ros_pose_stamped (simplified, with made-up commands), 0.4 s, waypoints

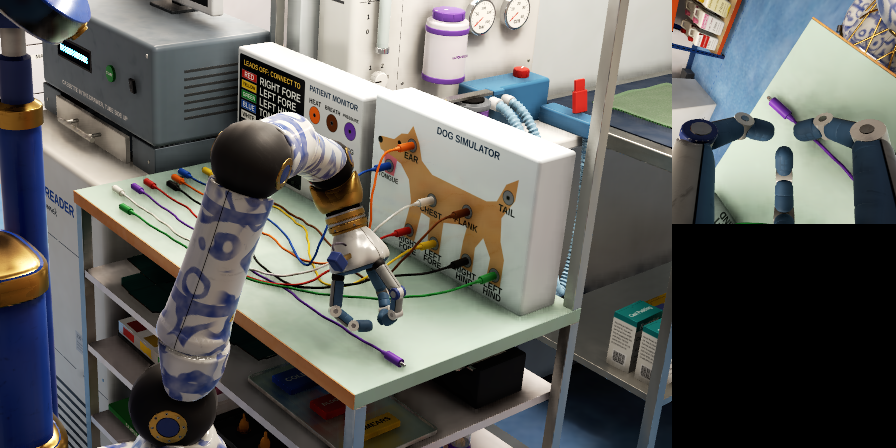R 419 20 47, 6 -51 -86, -9 85 -51, 22, tips 0 -19 133, 16 9 133, -17 10 133. Base. Camera -536 -1068 842, 57 72 -40, 80 -60 5
pose: {position: {x: 0.4193, y: 0.0203, z: 0.0473}, orientation: {x: -0.050, y: 0.963, z: -0.265, w: 0.017}}
gripper: {position: 0.0221}
thumb: {thumb_x: 0.0000, thumb_y: -0.0189, thumb_z: 0.1326}
index: {index_x: 0.0162, index_y: 0.0095, index_z: 0.1328}
middle: {middle_x: -0.0168, middle_y: 0.0099, middle_z: 0.1328}
base: {forward: 0.0000, left: 0.0000, turn_left: 0.000}

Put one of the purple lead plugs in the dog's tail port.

pose: {position: {x: 0.4208, y: -0.0010, z: 0.0116}, orientation: {x: -0.042, y: 0.964, z: -0.262, w: 0.013}}
gripper: {position: 0.0228}
thumb: {thumb_x: 0.0000, thumb_y: -0.0195, thumb_z: 0.1328}
index: {index_x: 0.0163, index_y: 0.0096, index_z: 0.1329}
middle: {middle_x: -0.0168, middle_y: 0.0100, middle_z: 0.1328}
base: {forward: 0.0001, left: 0.0000, turn_left: 0.000}
